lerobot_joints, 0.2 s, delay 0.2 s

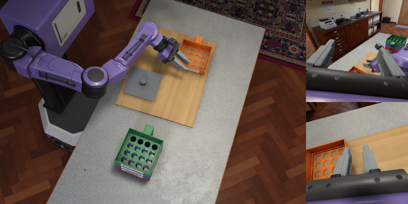R joints 83 -2 80 83 -2 96 67, 582 121 902, 83 1 -55, 1 -100 0, 27. L joints 133 116 62 134 -44 -37 135, 460 288 1145, 74 -67 -7, -66 -70 -28, 94. Torso joints 708. Base. Camera 762 -656 2101, -17 41 -89, 90 43 3
{"right_j1.pos": 83.1, "right_j2.pos": -2.1, "right_j3.pos": 79.6, "right_j4.pos": 82.5, "right_j5.pos": -1.9, "right_j6.pos": 95.8, "right_j7.pos": 67.5, "right_grip.pos": 29, "left_j1.pos": 133.3, "left_j2.pos": 115.6, "left_j3.pos": 62.2, "left_j4.pos": 134.1, "left_j5.pos": -43.6, "left_j6.pos": -36.9, "left_j7.pos": 135.4, "left_grip.pos": 100, "t1.pos": 708.2, "forward.pos": 0.0, "left.pos": 0.0, "turn_left.pos": 0.0}

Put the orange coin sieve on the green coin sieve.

{"right_j1.pos": 81.2, "right_j2.pos": -3.9, "right_j3.pos": 80.1, "right_j4.pos": 80.7, "right_j5.pos": -1.6, "right_j6.pos": 89.5, "right_j7.pos": 66.4, "right_grip.pos": 29, "left_j1.pos": 133.3, "left_j2.pos": 115.6, "left_j3.pos": 62.2, "left_j4.pos": 134.1, "left_j5.pos": -43.6, "left_j6.pos": -36.9, "left_j7.pos": 135.4, "left_grip.pos": 100, "t1.pos": 708.2, "forward.pos": 0.2, "left.pos": 0.0, "turn_left.pos": 0.0}
